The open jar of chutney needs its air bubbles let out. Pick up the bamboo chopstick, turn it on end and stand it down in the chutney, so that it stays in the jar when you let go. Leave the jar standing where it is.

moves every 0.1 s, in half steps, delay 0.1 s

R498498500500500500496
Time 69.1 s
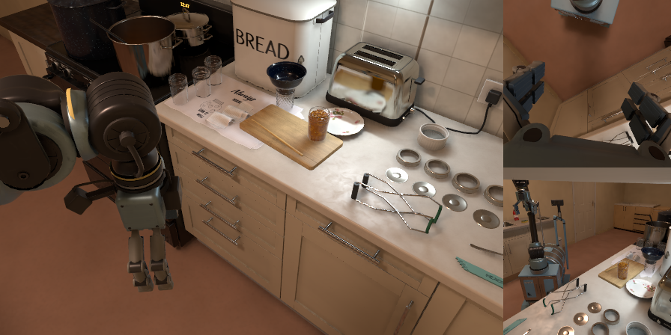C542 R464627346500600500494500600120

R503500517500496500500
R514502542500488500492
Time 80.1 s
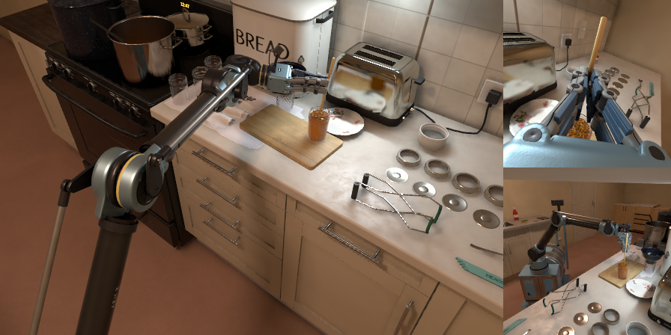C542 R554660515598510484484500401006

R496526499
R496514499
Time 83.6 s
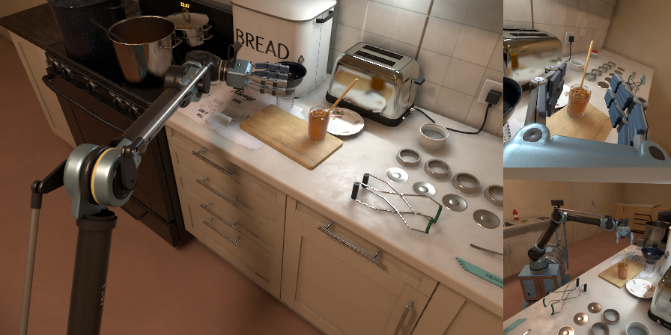C542 R524656520598511484484500401070

done
